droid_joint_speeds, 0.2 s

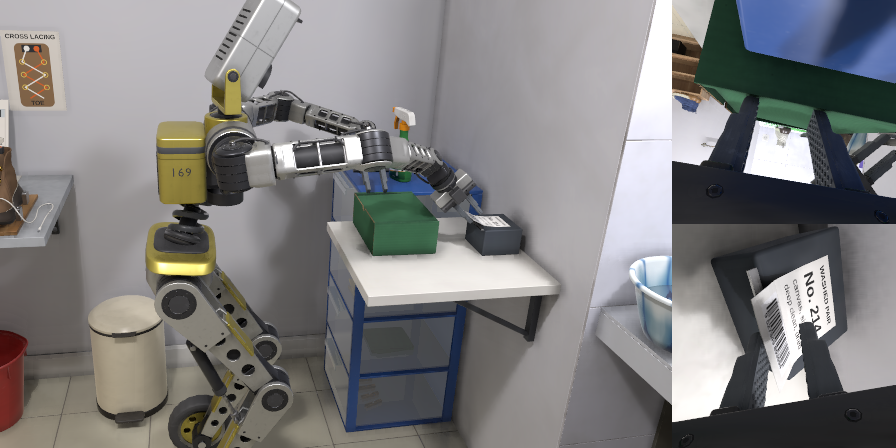R joints 99 5 -120 57 -109 46 -21, 695 -45 101, 70 1 -72, 72 1 70, 25. L joints 87 57 -97 88 -37 59 -80, 479 161 110, -1 -81 -58, 100 -1 0, 39. Torso joints 344. Base. Camera -43 -1597 722, 21 90 -37, 98 -21 5

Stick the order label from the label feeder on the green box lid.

[0.01, 0.01, 0.00, 0.02, 0.00, 0.01, 0.00, 1.00, 0.01, 0.01, 0.00, 0.02, -0.01, -0.01, 0.01, 0.64, 0.000, 0.000, 0.000, 0.00]
